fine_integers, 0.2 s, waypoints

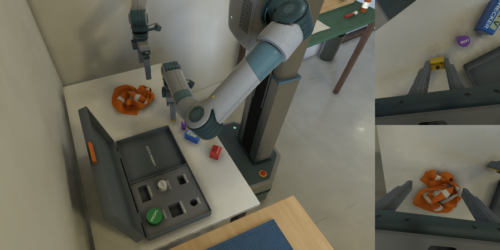R 502 -194 168, 0 0 -100, -1 100 0, 128. L 429 21 35, -1 0 -100, 31 95 0, 35. Base. Camera 680 922 1005, -22 -63 -75, -94 33 1
50183,-19410,16784,-128,31395,-34,12800,42882,2144,3511,-4982,-30964,19,3494,0,0,0

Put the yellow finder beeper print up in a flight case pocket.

50180,-19411,16785,14,31425,4,12800,43231,3693,9363,-4987,-30997,-42,0,13,3,-6
